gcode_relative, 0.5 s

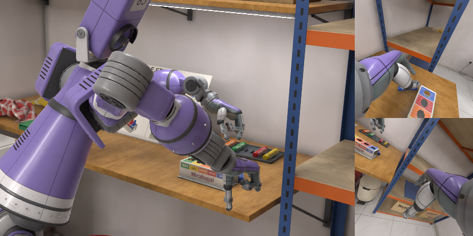R 354 -352 978, 24 6 -97, 93 26 25, 61, tips 15 -5 125, 15 98 125, 6 44 74, -10 40 66. L 541 39 1001, -20 -63 -75, -95 33 -2, 11, tips 15 -28 125, 15 -66 125, 7 -43 74, -10 -41 66. Base. Camera -376 -1534 1561, 40 88 -27, 91 -41 2

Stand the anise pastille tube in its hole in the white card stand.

T1 G91 G1 X0.0 Y0.0 Z0.0 A0.0 B0.0 C0.0 S60.9
T2 G91 G1 X43.2 Y23.5 Z-73.5 A-2.9 B2.3 C-8.4 S14.5
